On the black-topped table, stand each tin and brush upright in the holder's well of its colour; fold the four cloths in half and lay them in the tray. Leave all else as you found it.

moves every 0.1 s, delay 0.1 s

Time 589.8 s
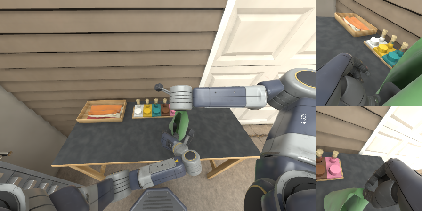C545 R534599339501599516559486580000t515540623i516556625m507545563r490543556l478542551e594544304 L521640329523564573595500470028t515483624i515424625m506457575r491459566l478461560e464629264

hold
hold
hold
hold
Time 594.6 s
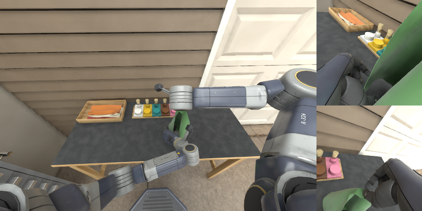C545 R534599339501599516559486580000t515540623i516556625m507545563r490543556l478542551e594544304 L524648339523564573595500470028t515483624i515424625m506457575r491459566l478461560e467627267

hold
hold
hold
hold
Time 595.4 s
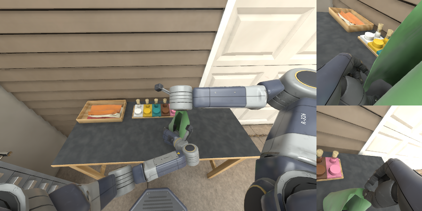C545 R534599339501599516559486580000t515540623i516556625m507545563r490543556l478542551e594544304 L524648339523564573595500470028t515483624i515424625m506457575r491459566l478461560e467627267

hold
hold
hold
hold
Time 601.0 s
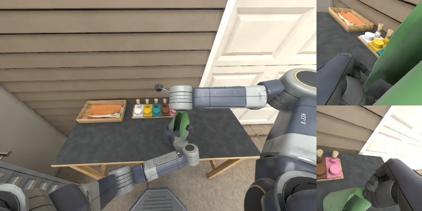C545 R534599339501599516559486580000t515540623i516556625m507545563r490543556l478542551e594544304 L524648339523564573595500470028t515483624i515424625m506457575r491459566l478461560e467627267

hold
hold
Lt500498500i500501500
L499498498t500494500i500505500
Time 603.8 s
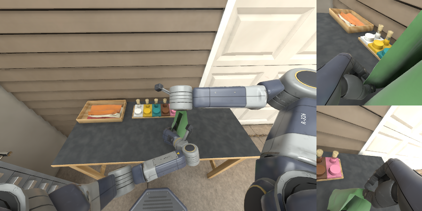C545 R534599339501599516559486580000t515540623i516556625m507545563r490543556l478542551e594544304 L524647338523564573595500470000t513461625i519448626m506457570r490459562l479461556e467628267

Lm500500497r500500497l500500498
Lm500500497l500500498
Lm500500497r500499497l500499498
Lm500500497l500499498
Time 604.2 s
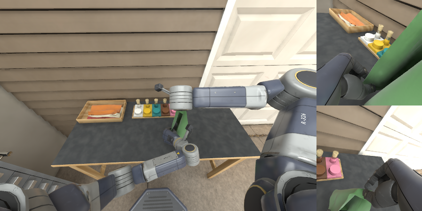C545 R534599339501599516559486580000t515540623i516556625m507545563r490543556l478542551e594544304 L524647338523564573595500470000t513460625i520449626m506456566r490460559l479460554e467628267

Lr500499498l500499498
Lm500499498r500499498
Ll500499499
Lm500499499r500499499
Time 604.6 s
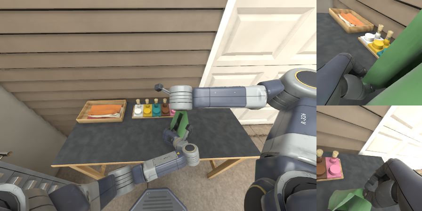C545 R534599339501599516559486580000t515540623i516556625m507545563r490543556l478542551e594544304 L524647338523564573595500470000t512459625i520449626m506456563r490458556l478459552e467628267

Lr500499499
hold
hold
Lt506483494
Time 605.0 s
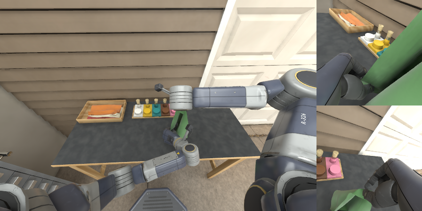C545 R534599339501599516559486580000t515540623i516556625m507545563r490543556l478542551e594544304 L524647338523564573595500470000t510459624i520451625m506455563r490457556l478458551e467628267

hold
hold
Li500515493
hold
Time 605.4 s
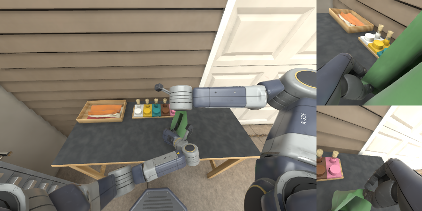C545 R534599339501599516559486580000t515540623i516556625m507545563r490543556l478542551e594544304 L524647338523564573595500470000t509458624i520452625m506455563r490457556l478458551e467628267

hold
hold
hold
hold
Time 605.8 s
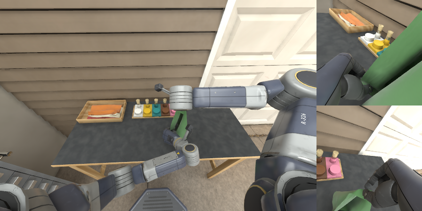C545 R534599339501599516559486580000t515540623i516556625m507545563r490543556l478542551e594544304 L524647338523564573595500470000t507458624i517451625m506455563r490457556l478458551e467628267

hold
hold
hold
hold
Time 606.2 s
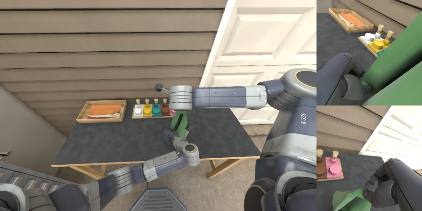C545 R534599339501599516559486580000t515540623i516556625m507545563r490543556l478542551e594544304 L524647338523564573595500470000t507458624i517451625m506455563r490457556l478458551e467628267

hold
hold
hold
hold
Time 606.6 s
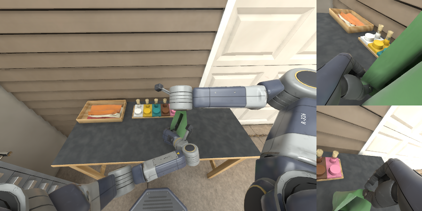C545 R534599339501599516559486580000t515540623i516556625m507545563r490543556l478542551e594544304 L524647338523564573595500470000t507458624i517451625m506455563r490457556l478458551e467628267

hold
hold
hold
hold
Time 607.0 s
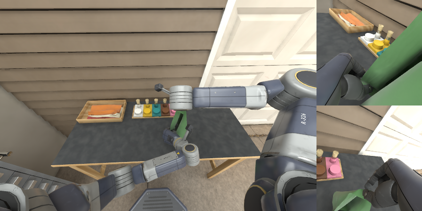C545 R534599339501599516559486580000t515540623i516556625m507545563r490543556l478542551e594544304 L524647338523564573595500470000t507458624i517451625m506455563r490457556l478458551e467628267

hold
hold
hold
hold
R498499499500499500500 L495498498499501501500
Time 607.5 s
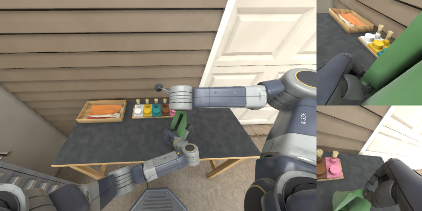C545 R534599339501599516559486580000t515540623i516556625m507545563r490543556l478542551e594544304 L524647338523564573595500470000t507458624i517451625m506455563r490457556l478458551e467628267

R496499499501498500500 L491496498499503501500
R494499498501498500500 L487495498498504501500
R492499497500497500500 L484494498498505502500
R491499497500496500500e496497501 L482493498498506503500
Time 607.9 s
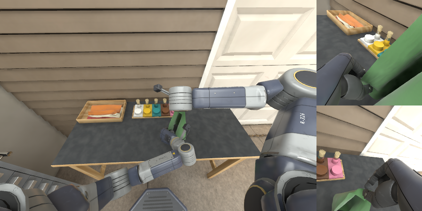C545 R532599339501599517557486581000t515540623i516556625m507545563r490543556l478542551e594544305 L520645337525567570594501465000t507458624i517451625m506455563r490457556l478458551e463629265

R490499498501496500500 L480493497497507503500
R489498498501495500500 L477492497496508503500
R489498497501494500500 L474491497496509504500
R489499497501494500500 L473490497496509504500
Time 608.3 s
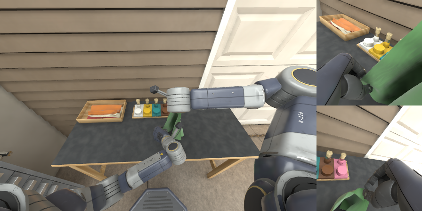C545 R528598339499598518551485585000t515540623i516556625m507545563r490543556l478542551e592543305 L511642336530571563589503454000t507458624i517451625m506455563r490457556l478458551e456632259

R488499497500494500500 L474490497496509504500
R488499497500495500500 L474490497496509504500
R488498498501495500500 L475491497496509503500
R488498498501495500500 L475490498497508504500
